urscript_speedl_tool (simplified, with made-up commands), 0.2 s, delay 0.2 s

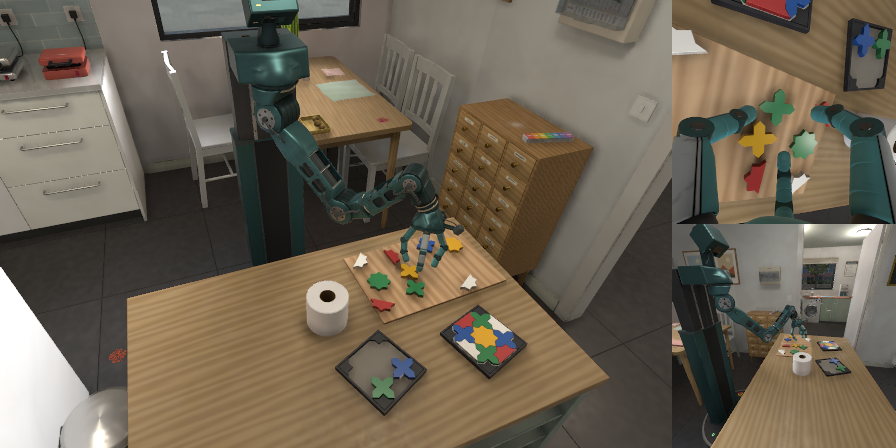R 261 811 821, -13 89 -44, -95 -23 -19, 73, tips 0 -45 152, 38 22 152, -39 22 153. Base. Camera 908, 2 64 77, 100 -3 0

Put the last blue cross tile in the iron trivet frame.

speedl(in_tool([-0.205, -0.131, -0.048, -0.03, -0.12, 0.18]), a=5)
rq_move(129)
set_thumb([0.000, 0.000, 0.000])
set_index([0.000, 0.000, 0.000])
set_middle([0.000, 0.000, 0.000])
set_base([0.000, 0.000, 0.00])
